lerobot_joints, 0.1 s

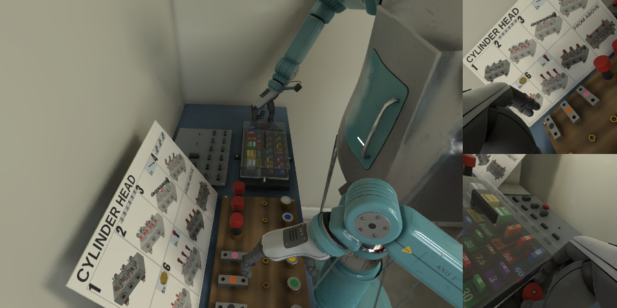R joints 67 78 -122 101 46 3 41, 328 -360 35, -8 23 -97, 93 36 1, 15, tips 15 25 124, 15 68 125, 6 43 70. L joints -20 28 1 144 16 -83 22, 306 274 147, -3 0 -100, -100 0 3, 96, tips 15 12 123, 21 -106 124, 4 -106 125. Torso joints 415. Base. Camera 374 547 647, 6 -76 -64, -100 -8 0
{"right_j1.pos": 67.1, "right_j2.pos": 77.9, "right_j3.pos": -121.5, "right_j4.pos": 100.9, "right_j5.pos": 45.8, "right_j6.pos": 3.3, "right_j7.pos": 40.8, "right_grip.pos": 16, "right_thumb_x.pos": 15.1, "right_thumb_y.pos": 25.3, "right_thumb_z.pos": 124.0, "right_index_x.pos": 15.3, "right_index_y.pos": 68.3, "right_index_z.pos": 124.8, "right_middle_x.pos": 6.3, "right_middle_y.pos": 42.6, "right_middle_z.pos": 70.1, "left_j1.pos": -19.9, "left_j2.pos": 28.3, "left_j3.pos": 1.4, "left_j4.pos": 144.0, "left_j5.pos": 15.6, "left_j6.pos": -82.7, "left_j7.pos": 21.9, "left_grip.pos": 100, "left_thumb_x.pos": 15.1, "left_thumb_y.pos": 12.0, "left_thumb_z.pos": 123.1, "left_index_x.pos": 21.2, "left_index_y.pos": -105.7, "left_index_z.pos": 124.2, "left_middle_x.pos": 4.1, "left_middle_y.pos": -106.2, "left_middle_z.pos": 125.3, "t1.pos": 414.7, "forward.pos": 0.0, "left.pos": 0.0, "turn_left.pos": 0.0}

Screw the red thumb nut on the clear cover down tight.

{"right_j1.pos": 79.0, "right_j2.pos": 75.4, "right_j3.pos": -135.6, "right_j4.pos": 99.6, "right_j5.pos": 41.0, "right_j6.pos": 6.5, "right_j7.pos": 45.8, "right_grip.pos": 15, "right_thumb_x.pos": 15.1, "right_thumb_y.pos": 25.3, "right_thumb_z.pos": 124.0, "right_index_x.pos": 15.3, "right_index_y.pos": 67.6, "right_index_z.pos": 124.8, "right_middle_x.pos": 6.3, "right_middle_y.pos": 42.6, "right_middle_z.pos": 72.1, "left_j1.pos": -19.9, "left_j2.pos": 28.3, "left_j3.pos": 1.4, "left_j4.pos": 143.9, "left_j5.pos": 15.7, "left_j6.pos": -82.7, "left_j7.pos": 21.9, "left_grip.pos": 100, "left_thumb_x.pos": 15.1, "left_thumb_y.pos": 12.0, "left_thumb_z.pos": 123.1, "left_index_x.pos": 21.2, "left_index_y.pos": -105.7, "left_index_z.pos": 124.2, "left_middle_x.pos": 4.1, "left_middle_y.pos": -106.2, "left_middle_z.pos": 125.3, "t1.pos": 414.7, "forward.pos": 0.0, "left.pos": 0.0, "turn_left.pos": 0.0}
